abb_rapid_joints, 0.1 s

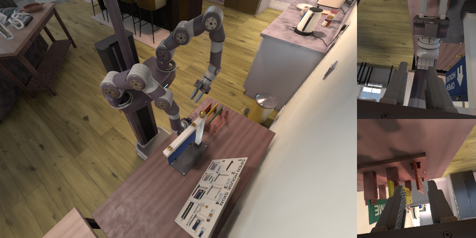R joints -30 66 64 45 -62 -53 5, 328 148 78, 1 83 -56, -100 1 0, 36. L joints 24 43 5 128 -127 -47 4, 311 157 302, -12 -69 -71, 98 -17 0, 30. Torso joints 850. Base. Camera 698 -434 1071, -39 43 -81, 77 64 -2
T_ROB_R: MoveAbsJ [-29.9,65.7,63.7,45.5,-62.5,-53.3,5.4], vmax, fine, tool0;
T_ROB_R: g_MoveTo 35.5;
T_ROB_L: MoveAbsJ [23.8,43.0,4.9,128.4,-126.5,-46.6,3.9], vmax, fine, tool0;
T_ROB_L: g_MoveTo 29.5;
Set_torso [850.0];
Set_base [0.0,0.0,0.0];

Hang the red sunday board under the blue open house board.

T_ROB_R: MoveAbsJ [-32.2,69.4,61.1,43.0,-61.6,-52.4,7.0], vmax, fine, tool0;
T_ROB_R: g_MoveTo 29.5;
T_ROB_L: MoveAbsJ [23.9,43.1,4.9,128.4,-126.6,-46.7,3.9], vmax, fine, tool0;
Set_base [0.0,-0.1,0.0];
